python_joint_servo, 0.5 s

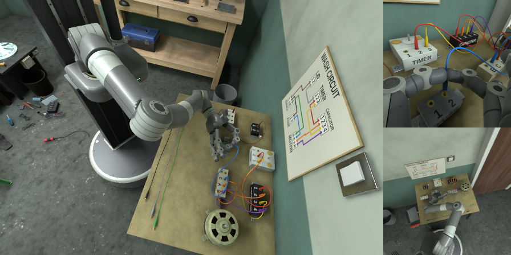R joints 11 91 56 114 60 -136 84, 644 245 61, 96 -16 -21, -15 -99 7, 0, tips 0 -12 159, 30 95 176, 0 7 161, -30 94 176. Torso joints 767. Base. Camera 706 -200 760, -31 45 -84, 71 70 11
arm.servo_j([0.187, 1.584, 0.978, 1.996, 1.052, -2.377, 1.466])
arm.gripper.move(0.000)
arm.move_thumb(0.000, -0.012, 0.159)
arm.move_index(0.030, 0.095, 0.176)
arm.move_middle(0.000, 0.007, 0.161)
arm.move_ring(-0.030, 0.094, 0.176)
torso.move(0.767)
base.move(0.000, 0.000, 0.000)

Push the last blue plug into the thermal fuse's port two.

arm.servo_j([0.192, 1.628, 0.988, 2.027, 1.091, -2.478, 1.521])
arm.move_thumb(0.000, -0.002, 0.153)
arm.move_index(0.030, 0.094, 0.177)
arm.move_middle(0.000, -0.010, 0.150)
